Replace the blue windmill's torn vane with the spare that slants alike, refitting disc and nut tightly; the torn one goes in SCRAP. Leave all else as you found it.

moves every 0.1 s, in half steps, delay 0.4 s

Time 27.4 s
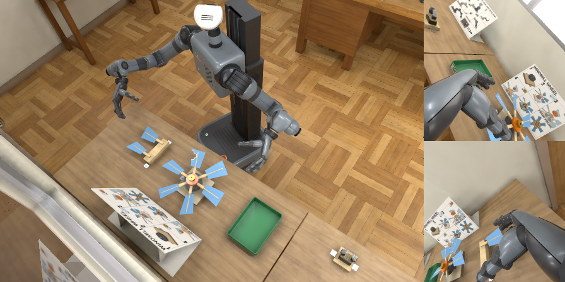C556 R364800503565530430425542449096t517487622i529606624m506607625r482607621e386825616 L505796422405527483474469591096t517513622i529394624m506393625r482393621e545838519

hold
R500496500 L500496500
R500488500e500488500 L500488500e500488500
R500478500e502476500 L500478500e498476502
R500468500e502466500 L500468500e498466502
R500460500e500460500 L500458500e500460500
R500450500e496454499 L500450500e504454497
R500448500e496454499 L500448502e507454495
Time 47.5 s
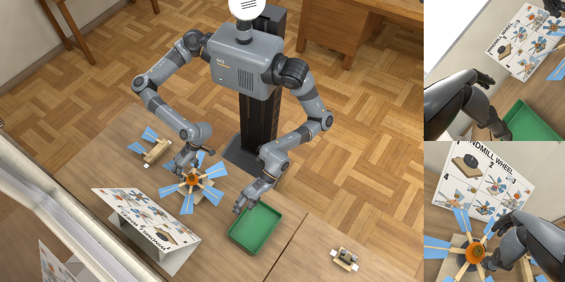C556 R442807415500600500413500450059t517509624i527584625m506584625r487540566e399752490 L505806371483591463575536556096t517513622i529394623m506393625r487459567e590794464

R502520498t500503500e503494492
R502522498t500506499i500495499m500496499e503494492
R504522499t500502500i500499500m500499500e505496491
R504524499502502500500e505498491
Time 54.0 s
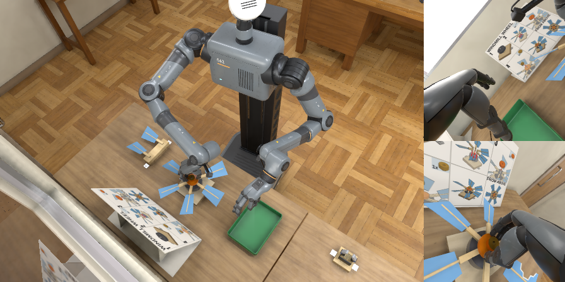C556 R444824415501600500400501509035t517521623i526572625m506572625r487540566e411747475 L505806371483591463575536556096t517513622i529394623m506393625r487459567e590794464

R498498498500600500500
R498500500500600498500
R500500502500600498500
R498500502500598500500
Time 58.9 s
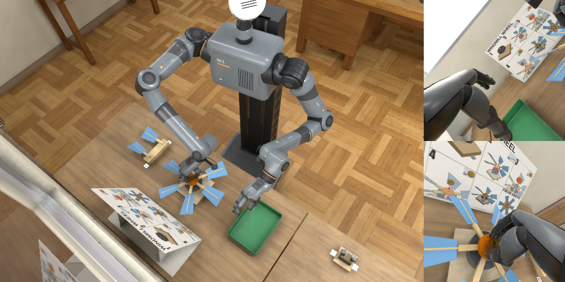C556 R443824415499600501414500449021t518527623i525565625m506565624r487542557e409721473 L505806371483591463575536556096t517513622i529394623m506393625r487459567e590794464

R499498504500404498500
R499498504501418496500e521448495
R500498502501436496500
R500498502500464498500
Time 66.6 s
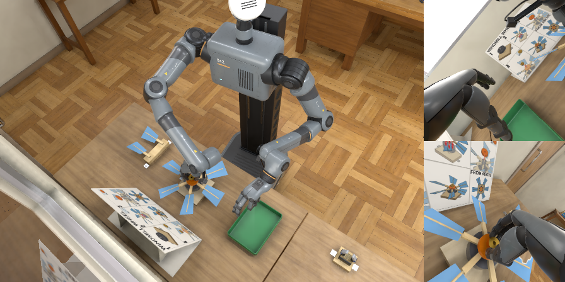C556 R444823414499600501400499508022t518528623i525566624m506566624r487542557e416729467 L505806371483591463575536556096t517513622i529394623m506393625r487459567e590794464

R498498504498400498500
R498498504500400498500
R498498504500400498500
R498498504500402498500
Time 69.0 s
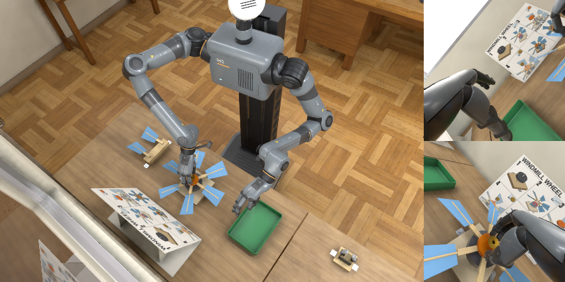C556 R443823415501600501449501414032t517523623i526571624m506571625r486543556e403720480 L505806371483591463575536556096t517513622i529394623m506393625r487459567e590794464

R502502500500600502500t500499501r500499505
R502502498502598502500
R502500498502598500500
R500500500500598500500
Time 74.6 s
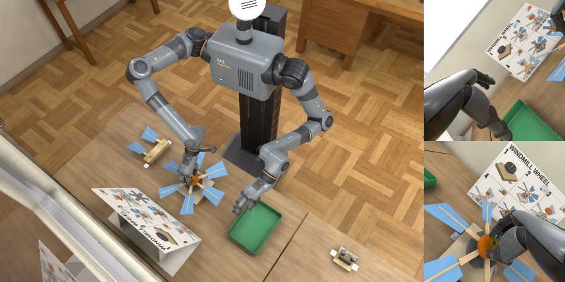C556 R444823415499600501463500407021t517528624i525566624m506566624r486542556e403714480 L505806371483591463575536556096t517513622i529394623m506393625r487459567e590794464

R500498500498466498500
R500498500499488496500
R500498502501498496500
hold
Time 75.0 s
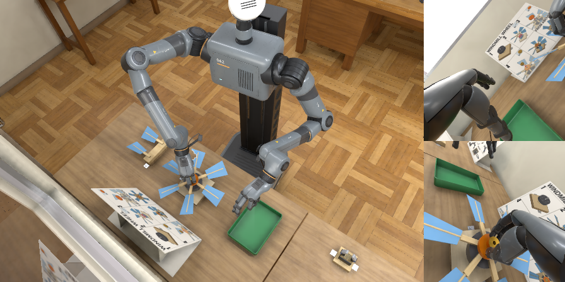C556 R443823415499600501520501402021t517529624i525567625m506566625r486542556e404707482 L505806371483591463575536556096t517513622i529394623m506393625r487459567e590794464

Rt500513496i500493498m500493498
Rt500505499i500498499m500498499
R500498500t500499500i500501500m500501500
R498498500t500499500i500501500m500501500
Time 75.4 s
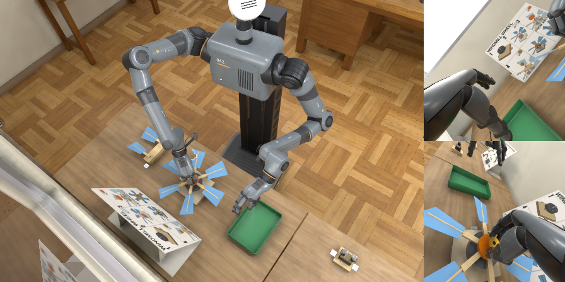C556 R443823415500600500530501405021t517529624i525567625m506566625r486542556e408703480 L505806371483591463575536556096t517513622i529394623m506393625r487459567e590794464

R498498500500504500500t500498500i500502500m500501500
R500500500500526500500t500498500i500502500m500502500
R500502502500550500500t500494500i500505500m500505500r500499502e456550531
R498502502500574500500i500503500r500499505
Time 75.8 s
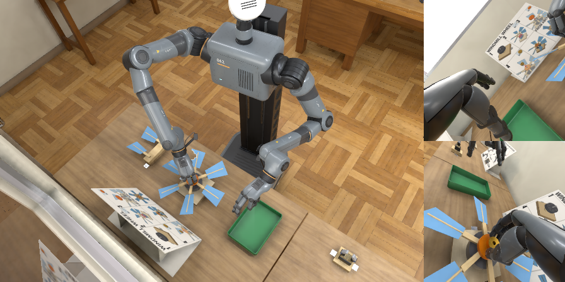C556 R443823415500600501529501404025t518526624i525568625m506568625r486542556e408702480 L505806371483591463575536556096t517513622i529394623m506393625r487459567e590794464

R500500500500592500500t499497500r500498506e488554496
R504500499500600500500r500499506
R506500497500600502500r500499505
R504500499502600502500
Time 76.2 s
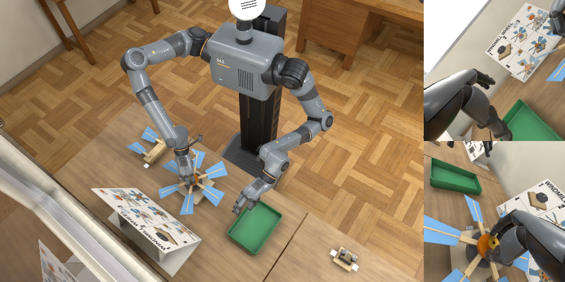C556 R443823415500600501495501400034t517521624i526572625m506572625r487541559e401711484 L505806371483591463575536556096t517513622i529394623m506393625r487459567e590794464

R502500500500600500500r500500502
R502502500500600500500
R502502500502600502500
R504502499502600502500
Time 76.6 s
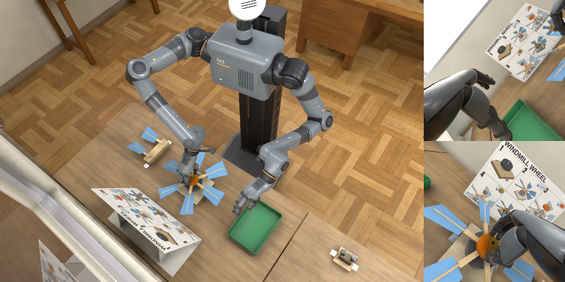C556 R443823415500600501434501425036t517521624i526572625m506573625r487540565e403719479 L505806371483591463575536556096t517513622i529394623m506393625r487459567e590794464

R504502499500600500500
R502500500500600500500
R498500500502598500500
R498502500500596500500
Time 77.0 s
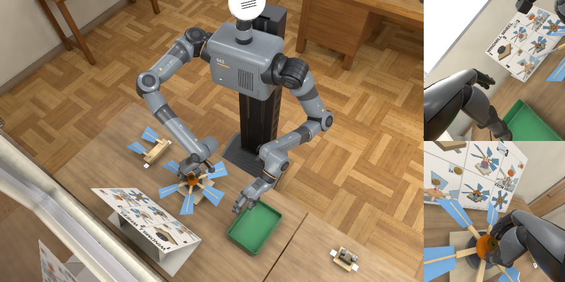C556 R443823415500600500400500501036t517521624i526572625m506573625r487540566e414731469 L505806371483591463575536556096t517513622i529394623m506393625r487459567e590794464

R500502500500598500500e525526491
R500500500500598500500
R500500500500598500500
R498500502500598500500
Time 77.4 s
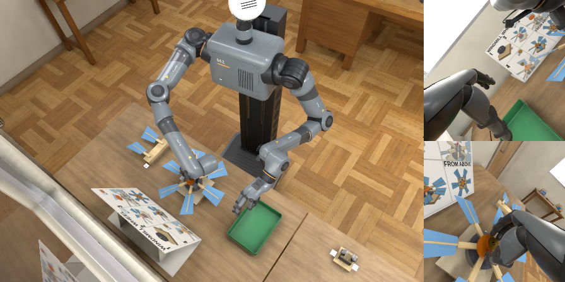C556 R443823415500600500429500570036t517521624i526572625m506573625r487540566e422741465 L505806371483591463575536556096t517513622i529394623m506393625r487459567e590794464

R498500502500598500500
R498500500500598500500
R498500500498598500500
R498500502498600500500
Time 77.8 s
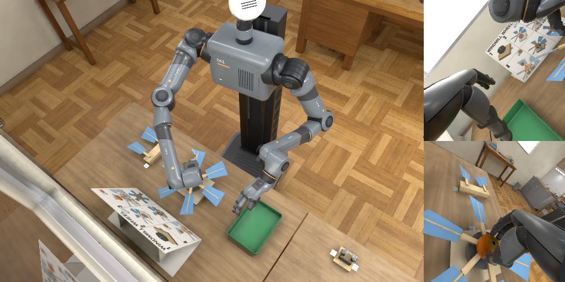C556 R444823415500600501487499599036t517521624i526572625m506573625r487540566e424746465 L505806371483591463575536556096t517513622i529394623m506393625r487459567e590794464

R498500502500600500500
R498500502500598500500
R500500502498596500500
R500498502498582500500
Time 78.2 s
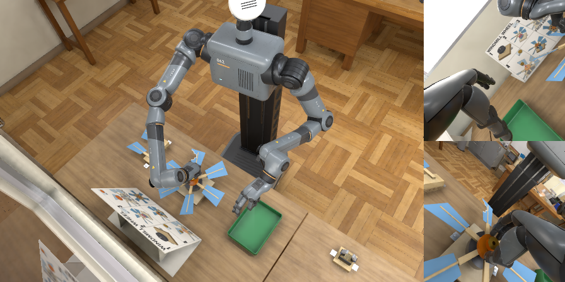C556 R443823415500600501559500581036t517521624i526572625m506573625r487540566e418752471 L505806371483591463575536556096t517513622i529394623m506393625r487459567e590794464

R500498502498564500500
R502498500498534500500
R502500500498510500500
hold
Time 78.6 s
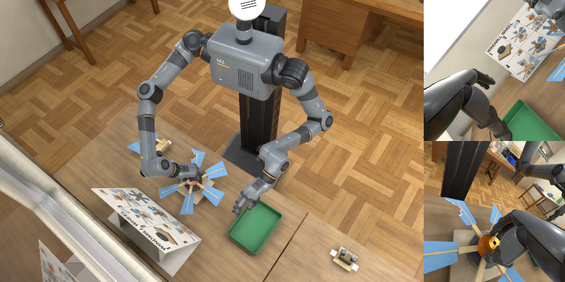C556 R443823415499600502598500520036t517521624i526572625m506573625r487540566e405757486 L505806371483591463575536556096t517513622i529394623m506393625r487459567e590794464

hold
R500500500t500504500i500497500m500497500
Rt500506500i500495500m500494500
Rt500506500
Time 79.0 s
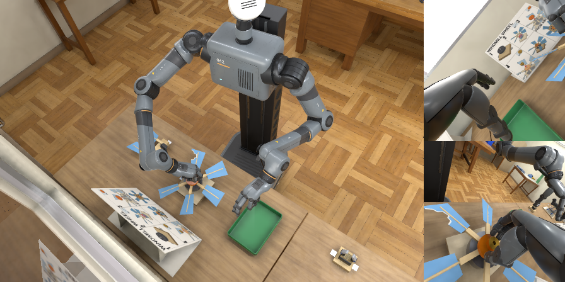C556 R443823415500600501600500497036t517521624i526572625m506573625r487540566e400758494 L505806371483591463575536556096t517513622i529394623m506393625r487459567e590794464

Rt500506500i500495500m500494500
Rt500505500i500499500m500497500
R500500500500496500500t501506498i500497499m500497498
R500502500500476500500t501513496i500494498m500494497r500500497
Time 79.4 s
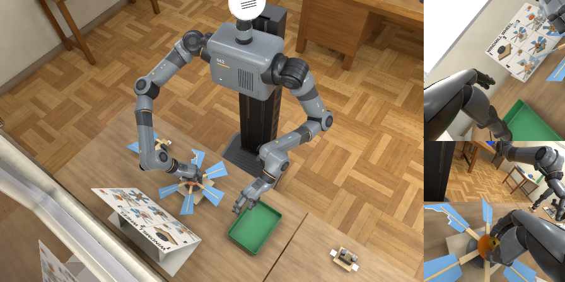C556 R443823415500600501600500498026t517526624i525569625m506568625r487540566e400758494 L505806371483591463575536556096t517513622i529394623m506393625r487459567e590794464

R500502500500450500500t502518494i499491497m500491496
R500500500500424500500i499492498r500500497
R502500500500408500500i499491498m500491497r500500497
R502500500500402500500r500500497
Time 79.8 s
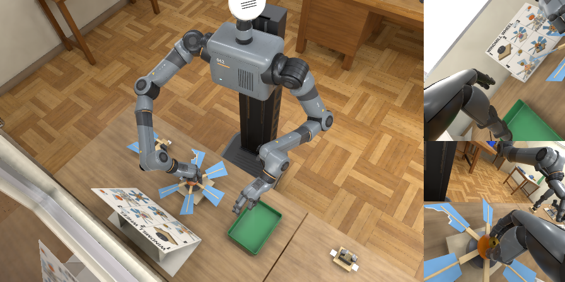C556 R443823415500600501600500501023t517527624i525567625m506567625r487540566e400758493 L505806371483591463575536556096t517513622i529394623m506393625r487459567e590794464

R502500500500400502500t501517495r500500497
R502500500500400502500
R502500500500400502500i499492498r500501497
R502500500500400502500
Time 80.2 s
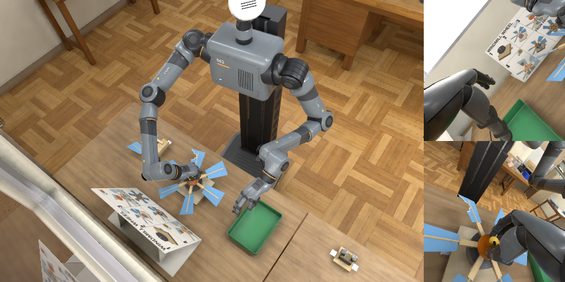C556 R443823415501600500576499565021t517528623i525566624m506566624r487540561e412754477 L505806371483591463575536556096t517513622i529394623m506393625r487459567e590794464

R502500500500398502500
R502500500500398502500r500501499
R502500502500400502500
R502500502500400500500
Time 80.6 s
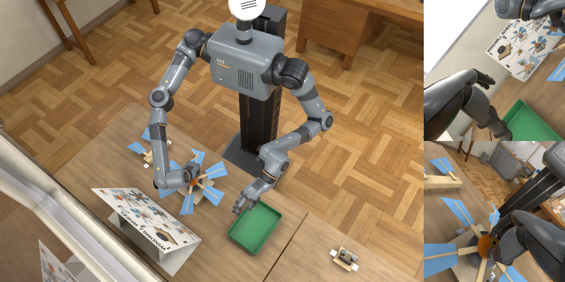C556 R443823414501600500510500599021t517528623i525566624m506565624r487541558e422748467 L505806371483591463575536556096t517513622i529394623m506393625r487459567e590794464

R502500502500400500500
R502500502500400500500
R500498502500400500500
R500498502500400500500
